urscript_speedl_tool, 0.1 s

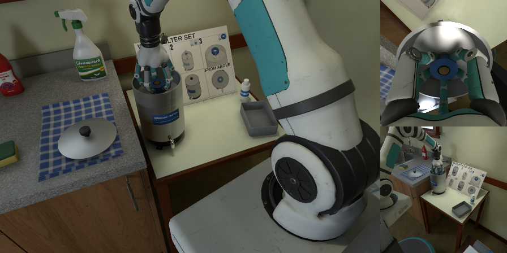R -132 505 742, 0 100 1, 29 1 -96, 50, tips 0 -33 146, 32 -10 145, 19 27 146, -19 27 145, -31 -10 145. Base. Camera 741, -2 69 72, 100 4 0

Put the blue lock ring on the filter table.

speedl(in_tool([0.000, 0.000, 0.000, 0.00, 0.00, 0.00]), a=5)
rq_move(198)
set_thumb([0.000, 0.000, 0.000])
set_index([0.000, 0.000, 0.000])
set_middle([0.000, 0.000, 0.000])
set_ring([0.000, 0.000, 0.000])
set_little([0.000, 0.000, 0.000])
set_base([0.000, 0.000, 0.00])
